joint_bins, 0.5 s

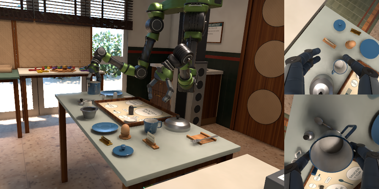R joints 14 10 110 28 -90 140, 545 -283 138, 0 -1 -100, -83 -55 0, 87, tips 0 -53 145, 12 51 147, -12 52 147. L joints 41 8 122 47 -107 93, 482 456 207, 37 21 -90, 50 -87 0, 56, tips 0 37 145, 12 -36 146, -12 -36 146. Torso joints 666. Base. Camera 1059 1275 448, -50 -84 -23, -86 50 5

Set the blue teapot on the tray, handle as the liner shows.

80 101 153 117 137 144 147 128 128 128 128 128 128 128 128 128 128 128 128 128 128 128 115 128 128 128 128 128 128 128 128 128 128 128 128 128
